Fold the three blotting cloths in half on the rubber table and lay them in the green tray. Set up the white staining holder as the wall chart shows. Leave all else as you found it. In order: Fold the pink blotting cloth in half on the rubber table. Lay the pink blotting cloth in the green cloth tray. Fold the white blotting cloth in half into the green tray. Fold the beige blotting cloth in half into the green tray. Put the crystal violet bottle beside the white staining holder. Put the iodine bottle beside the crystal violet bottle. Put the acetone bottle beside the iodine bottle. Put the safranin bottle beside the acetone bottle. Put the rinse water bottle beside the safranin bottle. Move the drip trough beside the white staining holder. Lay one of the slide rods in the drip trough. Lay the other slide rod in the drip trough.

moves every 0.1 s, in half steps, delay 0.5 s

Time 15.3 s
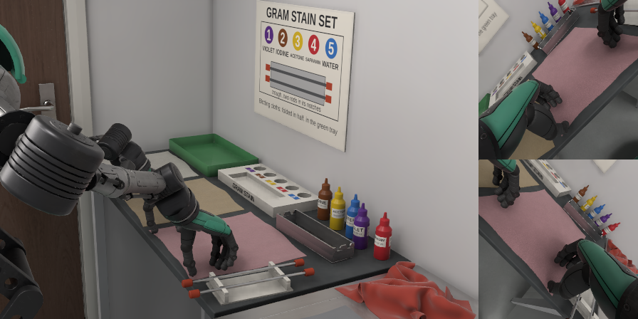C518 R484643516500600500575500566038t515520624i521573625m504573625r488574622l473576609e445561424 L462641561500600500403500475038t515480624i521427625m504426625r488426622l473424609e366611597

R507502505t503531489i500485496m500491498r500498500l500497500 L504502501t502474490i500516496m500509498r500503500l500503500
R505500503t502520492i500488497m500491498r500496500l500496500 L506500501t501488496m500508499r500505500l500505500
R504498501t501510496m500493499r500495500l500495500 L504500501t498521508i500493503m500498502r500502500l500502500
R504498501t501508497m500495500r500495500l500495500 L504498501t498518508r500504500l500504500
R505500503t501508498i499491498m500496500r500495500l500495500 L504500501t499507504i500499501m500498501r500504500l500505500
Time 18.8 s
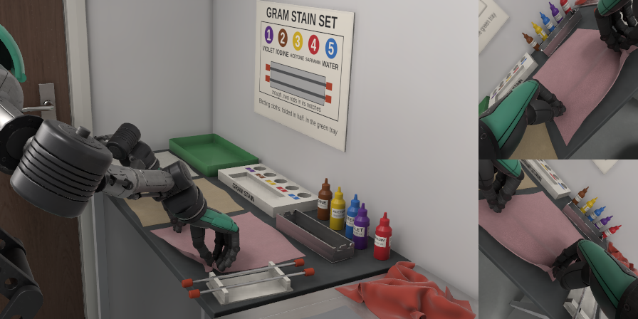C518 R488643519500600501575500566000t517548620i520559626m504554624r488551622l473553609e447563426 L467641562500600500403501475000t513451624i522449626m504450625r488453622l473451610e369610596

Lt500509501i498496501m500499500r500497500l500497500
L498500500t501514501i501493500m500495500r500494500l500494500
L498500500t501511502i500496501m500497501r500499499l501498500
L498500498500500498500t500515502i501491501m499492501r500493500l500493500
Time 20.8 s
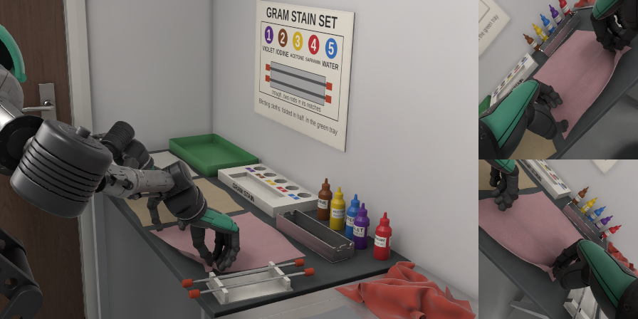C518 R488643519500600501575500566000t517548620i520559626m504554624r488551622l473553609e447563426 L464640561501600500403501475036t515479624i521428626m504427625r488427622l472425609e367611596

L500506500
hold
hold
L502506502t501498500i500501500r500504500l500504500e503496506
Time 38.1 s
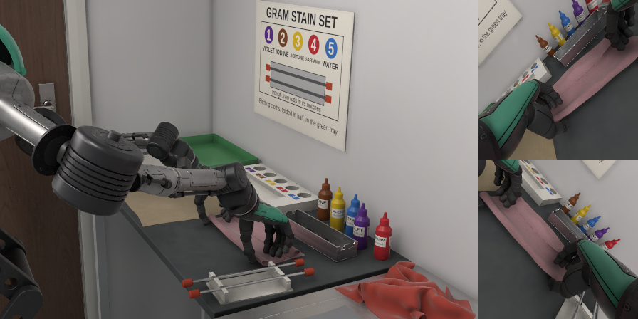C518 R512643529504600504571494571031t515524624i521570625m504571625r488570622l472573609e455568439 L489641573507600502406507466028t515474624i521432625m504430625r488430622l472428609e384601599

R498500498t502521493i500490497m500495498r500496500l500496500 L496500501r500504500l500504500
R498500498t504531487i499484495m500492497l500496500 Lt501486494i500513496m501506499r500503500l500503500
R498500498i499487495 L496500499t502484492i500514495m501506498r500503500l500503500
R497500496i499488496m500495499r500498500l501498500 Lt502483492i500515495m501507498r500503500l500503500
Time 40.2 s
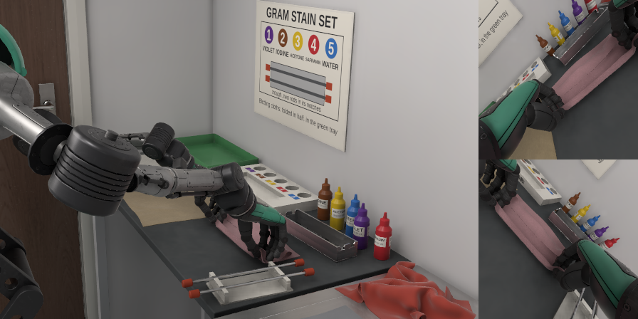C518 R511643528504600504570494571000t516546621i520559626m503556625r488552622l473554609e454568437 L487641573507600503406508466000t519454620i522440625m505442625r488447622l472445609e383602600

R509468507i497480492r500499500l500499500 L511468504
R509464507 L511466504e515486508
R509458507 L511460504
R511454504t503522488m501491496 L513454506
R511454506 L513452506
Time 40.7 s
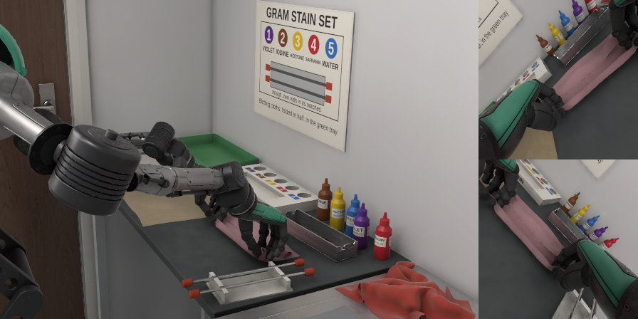C518 R511640528504600504571494571000t517547621i523558626m504556625r488552622l472554609e455567437 L487639573507600503406507466000t519454620i523440625m505443625r488448622l472445609e384601600

R509454507 L513454506
R509454507t502522488 L513454506
R511454504 L511454506
R511454506 L511454506
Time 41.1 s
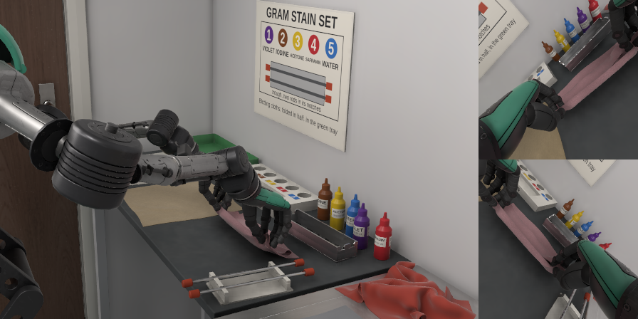C518 R513634529504600504571494571000t517548620i526556625m504556625r488551622l472553609e455565437 L489633574507600503406508466000t519454620i523440625m505443625r488448622l472445609e386599601

R507454503502498500500m500490495r500499500l500499500 L509456505
R500456500504494497500 L502456502502496498500
R495456497503494495500 L495456497501496496500
R493456497503494495500 L493454495501496494500
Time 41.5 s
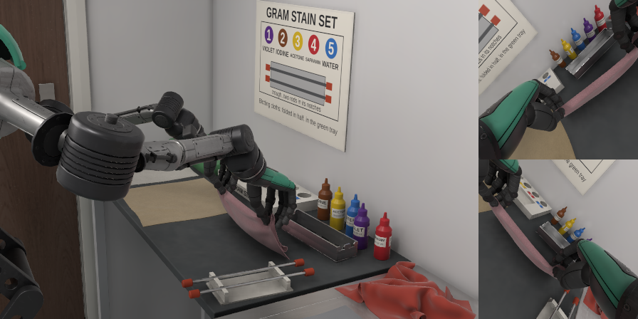C518 R515623531504600504571494571000t517548620i527556626m505556625r488551622l472553609e457562438 L492622576507600503406507466000t519454620i523440625m505443625r488448622l472445609e391595602

R492456497506494497500i493481492e493478483 L493454497501494496500
R493458495506492497500 L494456499501494496500
R495456495503492495500t503522488 L493458497503496495500
R493458497503492495500 L493458497503496495500e509486507
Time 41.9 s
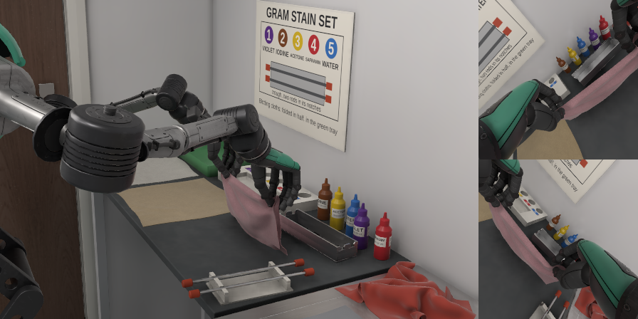C518 R517614531505600506569492572000t517549620i527556626m504556625r488550622l472552609e457559436 L494613576508600503407509465000t519454620i523440625m505443625r488448622l472445609e393593602

R493466497i495480491 L495466497501496496500
R498482498502498500500 L498482500
hold
Rt507522488
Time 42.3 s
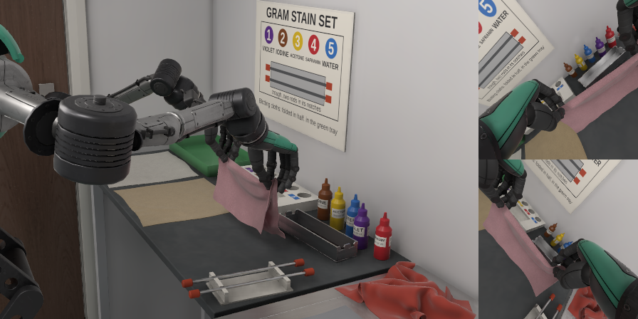C518 R515605530508599509565488575000t516549620i525556626m504555625r488550622l472552609e455555433 L492604576512599504408512462000t519454620i523440625m505443625r488448622l472445609e395592602

Rm502489495
R500500498
Ri502477490
Rr500499500
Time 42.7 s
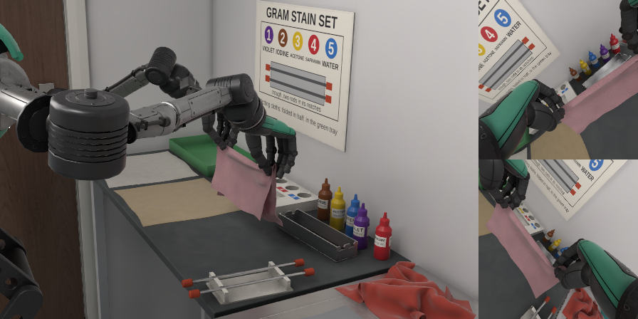C518 R515600530509599512563485577000t512549620i518558626m503556626r488550622l472552609e455554432 L492598575514599506410515460000t519454620i523440625m505443625r488448622l472445609e396590602

hold
hold
hold
hold
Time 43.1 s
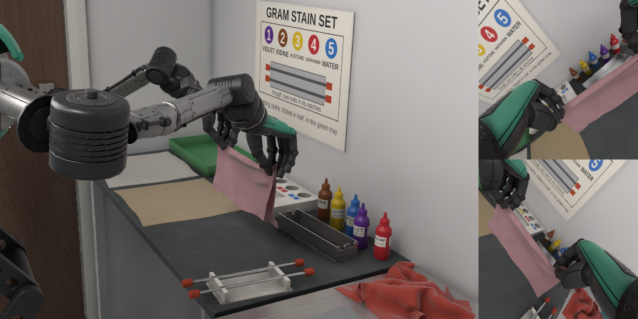C518 R515600530509599512563485577000t512549620i518558626m503557626r488550622l472552609e455554432 L492598575514599506410515460000t519454620i523440625m505443625r488448622l472445609e396590602

hold
hold
hold
hold
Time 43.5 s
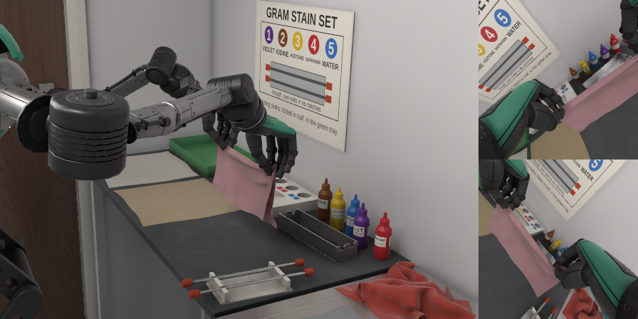C518 R515600530509599512563485577000t512549620i519558626m503557626r488549622l472552609e455554432 L492598575514599506410515460000t519454620i523440625m505443625r488448622l472445609e396590602

hold
hold
hold
hold
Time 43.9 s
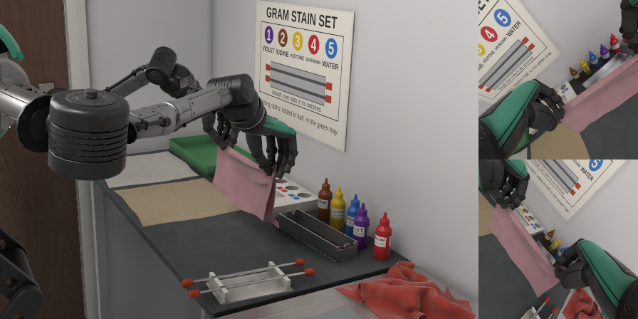C518 R515600530509599512563485577000t512549620i519558626m504557626r488549622l472552609e455554432 L492598575514599506410515460000t519454620i523440625m505443625r488448622l472445609e396590602

hold
B502501503
B507507514
B515516530
B523525546
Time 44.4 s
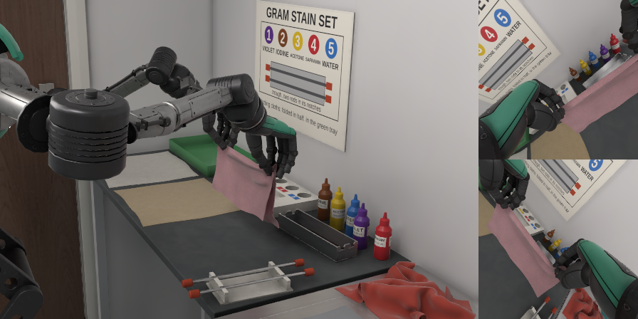C518 R515600530509599512563485577000t512549620i519558626m504557626r488549622l472552609e455554432 L492598575514599506410515460000t519454620i523440625m505443625r488448622l472445609e396590602

B529531558
B532535565
B531535565
B528531558
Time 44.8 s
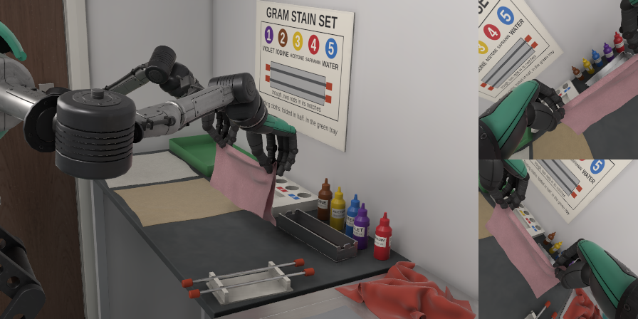C518 R515599535509599512561485578000t512549620i519558626m504557626r488549622l472552609e456554435 L491598580514599507411515458000t519454620i523440625m505443625r488448622l472445609e395590604

B522524546
B515516530
hold
hold
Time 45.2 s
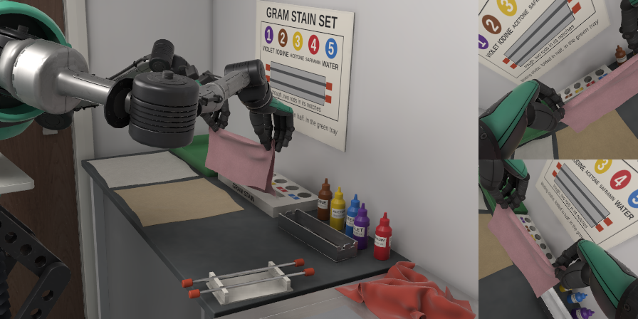C518 R515600585506599513545486588000t512549620i519558626m503557626r488549622l472552609e477554475 L483599624512599508420515441000t519454620i523440625m505443625r488448622l472445609e383590629

hold
hold
hold
hold
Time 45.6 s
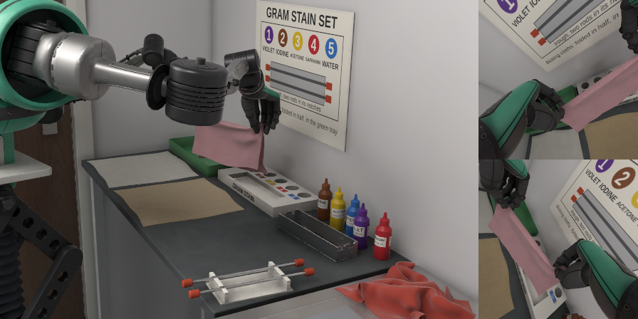C518 R510600608505599513536486592000t512549620i519558626m504557626r488549622l472552609e483554494 L475599644511599509426515434000t519454620i523440625m505443625r488448622l472445609e376590639

hold
hold
hold
hold
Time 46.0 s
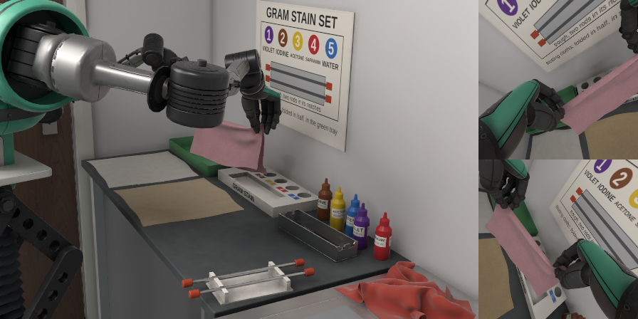C518 R511600606505599514536485592000t512549620i519558626m504557626r488549622l472552609e483554495 L475598642511599510426515434000t519454620i523440625m505443625r488448622l472445609e375590639

hold
hold
hold
hold
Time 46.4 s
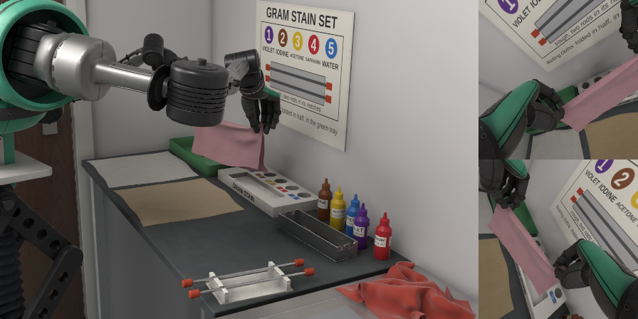C518 R511600607505599514536485592000t512549620i519558626m504557626r488549622l472552609e483554495 L475598643511599510426515434000t519454620i523440625m505443625r488448622l472445609e375590639

hold
hold
hold
hold
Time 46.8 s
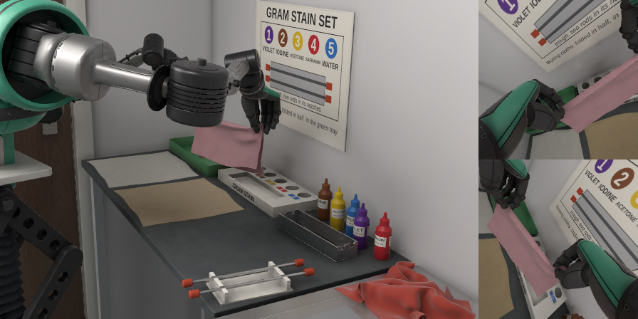C518 R511600607505599514536485592000t512549620i519558626m504557626r488549622l472552609e483554495 L475598643511599510426515434000t519454620i523440625m505443625r488448622l472445609e375590639

hold
hold
hold
hold
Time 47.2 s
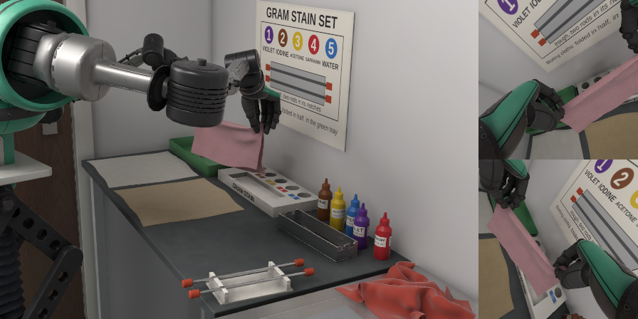C518 R511600607505599514536485592000t512549620i519558626m504557626r488549622l472552609e483554495 L475598643511599510426515434000t519454620i523440625m505443625r488448622l472445609e375590639

R497500510 L500500512
R495500523502502498500 L500502526502502498500
R495502533501504496500 L500502538
R493502537501504496500 L500502542501502496500
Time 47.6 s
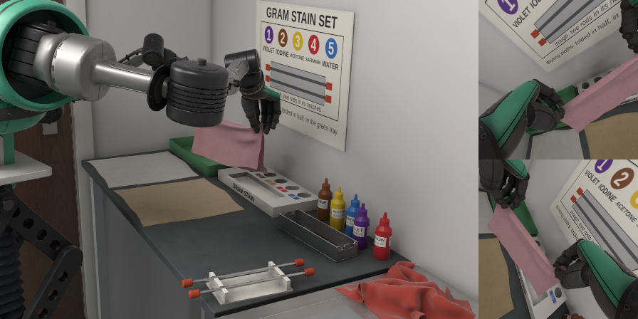C518 R511600607505599514536485592000t512549620i519558626m504557626r488549622l472552609e483554495 L475598643511599510426515434000t519454620i523440625m505443625r488448622l472445609e375590639

R494502539501504496500 L501502546501502496500e481490525
R494502541501504496500 L499504551501504496500e480488527
R492504546501506494500 L500504555501504496500
R493504548501506494500 L500504557501504496500
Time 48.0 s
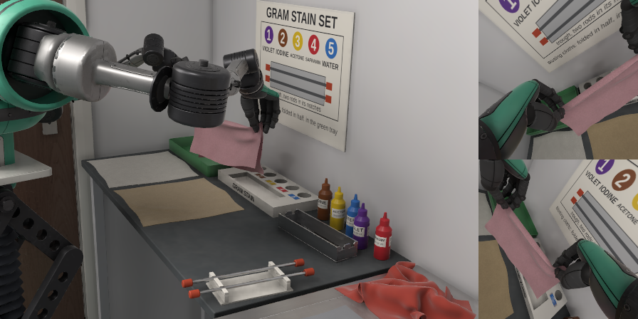C518 R510600611506599514537484591000t512549620i519558626m504557626r488549622l472552609e484555498 L475599647512599510425516435000t519454620i523440625m505443625r488448622l472445609e374590641

R491504550501506494500 L500504559503504495500
R491502552501504494500 L501504561503504495500
R490504554503506493500 L501504564503502493500
R490504556503506493500 L501504564503502493500
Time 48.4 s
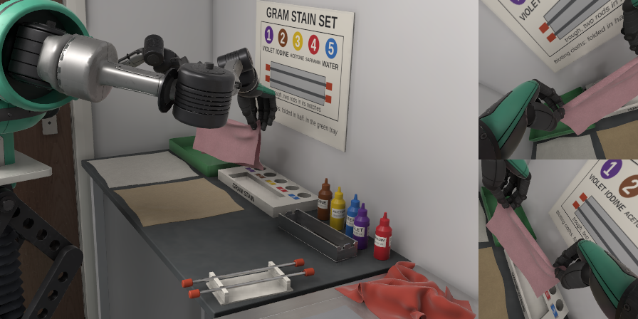C518 R509601620510598515540483590000t512549620i519558626m504557626r488549622l472552609e486557506 L476599657515598511424519437000t519454620i523440625m505443625r488448622l472445609e370588645

R490506556503506493500 L500504567503504493500
R490504556503506493500 L500504567503504493500
R490504556501506494500 L502504568501504494500
R490504558501506492500 L502504566501504496500
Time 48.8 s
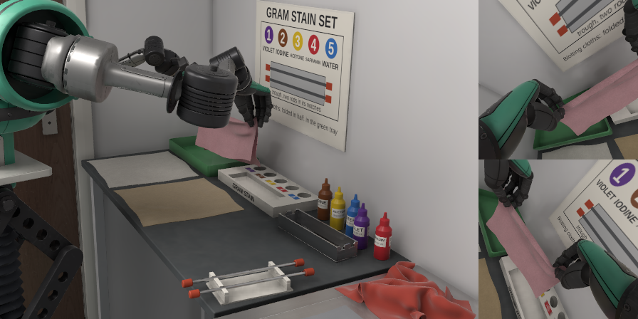C518 R507602630514598515543480588000t512549620i519558626m504557626r488549622l472552609e486560516 L476600670519597512424522440000t519454620i523440625m505443625r488448622l472445609e367587648

R490504558503506492500 L502504566503504495500t501477488
R490502556503506493500 L501506564503504493500
R490502556503506493500 L501504564503504493500l500501500
R490502554503506493500 L501504563503504493500
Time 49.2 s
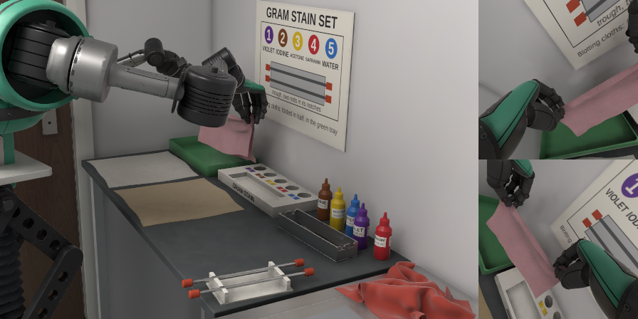C518 R505603642519597516545477586000t512549620i519558626m504557626r488549622l472552609e485562528 L476601683523596513423526442000t519454620i523440625m505443625r488448622l472445609e365585651

R491504552501506494500 L501504561503504495500i497521492m500510496
R493504550501506494500 L500502557503502495500
R493504548501506494500 L500502553503502495500
R492502544503504493500 L501502550503502495500t502476487r500501500l500501500
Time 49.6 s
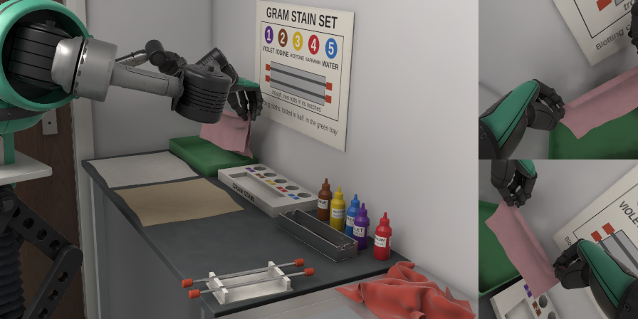C518 R504604653523596516548474584000t512549620i519558626m504557626r488549622l472552609e483563537 L477602695526596514422529445000t519453621i523440626m505442625r488448622l472445609e366583652

R494502539503504495500 L501502546501502496500i499521491
R495504537501504496500 L500502542501502496500m501510495
R495504533501504496500 L502502538501502496500
R496502527 L501502532502502498500
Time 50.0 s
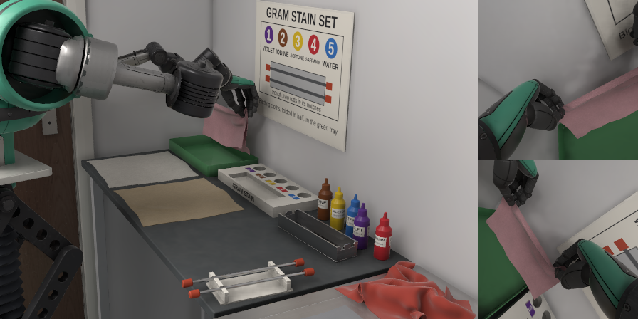C518 R502605664528595516550472582000t512549620i519558626m504557626r488549622l472552609e478563549 L477603707529594515422533447000t518454621i521440626m504443625r488448622l472446609e367579654

R498500514502502498500 L501500518502502498500
hold
hold
hold
